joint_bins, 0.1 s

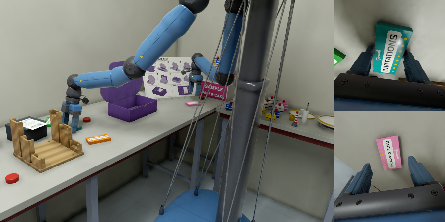R joints 33 -4 109 0 -106 89, 357 -393 88, 0 0 -100, 85 -53 0, 76. L joints 16 33 45 -12 -74 73, 593 408 18, 1 21 -98, -100 7 0, 65. Torso joints 721. Camera -442 1144 559, 51 -79 -34, -82 -56 6

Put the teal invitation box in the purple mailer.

128 128 128 128 128 128 205 128 128 129 128 128 128 167 128
